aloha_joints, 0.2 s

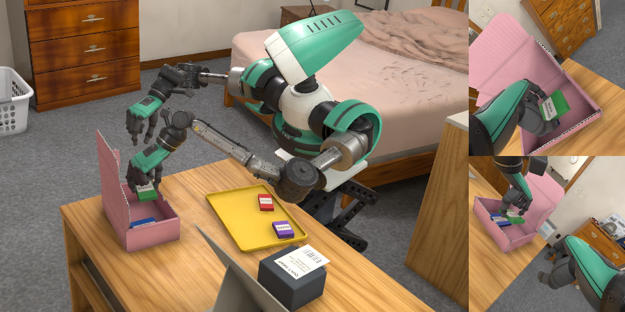R joints 90 62 -57 118 63 -68 37, 589 -173 955, 22 9 -97, 93 29 24, 17, tips 15 24 125, 15 69 125, 6 43 74, -10 41 66, -21 39 60. L joints 97 18 -61 78 50 -85 41, 673 17 924, -1 -1 -100, -98 18 1, 28, tips 15 -17 124, 15 -76 125, 6 -45 63, -10 -43 56, -22 -42 50. Torso joints 131. Base. Camera 1216 1119 1717, -53 -69 -49, -82 57 7
[1.690, 0.308, -1.072, 1.356, 0.876, -1.480, 0.711, 0.30, 0.015, -0.017, 0.124, 0.015, -0.076, 0.125, 0.006, -0.045, 0.063, -0.010, -0.043, 0.056, -0.022, -0.042, 0.050, 1.568, 1.081, -0.988, 2.054, 1.100, -1.179, 0.650, 0.18, 0.015, 0.024, 0.125, 0.015, 0.069, 0.125, 0.006, 0.043, 0.074, -0.010, 0.041, 0.066, -0.021, 0.039, 0.060, 0.131, 0.000, 0.000, 0.000]

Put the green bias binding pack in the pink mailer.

[1.661, 0.215, -1.113, 1.234, 0.798, -1.425, 0.777, 0.14, 0.016, -0.032, 0.121, 0.017, -0.061, 0.123, 0.006, -0.045, 0.063, -0.010, -0.043, 0.056, -0.021, -0.042, 0.051, 1.569, 1.078, -0.989, 2.053, 1.098, -1.181, 0.651, 0.18, 0.015, 0.024, 0.124, 0.015, 0.069, 0.125, 0.006, 0.043, 0.075, -0.010, 0.040, 0.066, -0.021, 0.039, 0.060, 0.131, 0.000, 0.000, 0.000]
